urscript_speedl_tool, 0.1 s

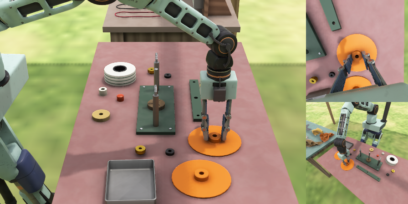R 172 772 1155, 0 100 -1, 100 0 -2, 37. Base. Camera 805, 0 50 86, 100 1 0

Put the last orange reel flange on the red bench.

speedl(in_tool([-0.003, -0.001, -0.009, 0.00, 0.00, 0.00]), a=5)
rq_move(152)
set_base([0.000, 0.000, 0.00])
